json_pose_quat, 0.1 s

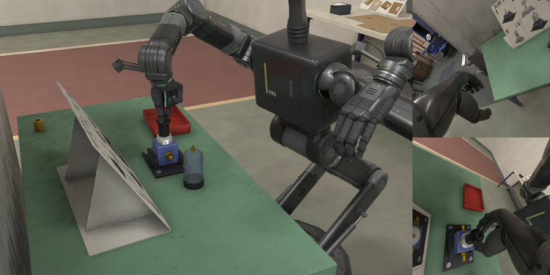R 498 -67 158, 0 0 -100, -69 -73 0, 27, tips 15 26 124, 24 68 125, 6 67 125, -10 40 66, -21 39 60. L 351 457 241, 0 0 -100, -100 0 0, 52, tips 15 -13 124, 21 -80 125, 4 -80 125, -12 -81 122, -28 -83 109. Base. Camera 1033 918 652, -51 -73 -45, -82 57 0
{"right": {"position": [0.498, -0.067, 0.158], "rotation": [0.002, 0.929, -0.370, 0.000], "gripper": 0.027, "thumb": [0.015, 0.026, 0.124], "index": [0.024, 0.068, 0.125], "middle": [0.006, 0.067, 0.125], "ring": [-0.010, 0.040, 0.066], "little": [-0.021, 0.039, 0.060]}, "left": {"position": [0.351, 0.457, 0.241], "rotation": [0.001, 0.707, -0.707, -0.001], "gripper": 0.052, "thumb": [0.015, -0.013, 0.124], "index": [0.021, -0.080, 0.125], "middle": [0.004, -0.080, 0.125], "ring": [-0.012, -0.081, 0.122], "little": [-0.028, -0.083, 0.109]}, "base": [0.000, 0.000, 0.000]}

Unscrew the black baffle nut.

{"right": {"rotation": [0.002, 0.921, -0.391, 0.000], "gripper": 0.025, "thumb": [0.015, 0.024, 0.124], "index": [0.024, 0.066, 0.125], "middle": [0.006, 0.063, 0.125]}, "left": {"position": [0.350, 0.458, 0.242], "rotation": [0.001, 0.707, -0.707, 0.000], "ring": [-0.012, -0.080, 0.122]}}
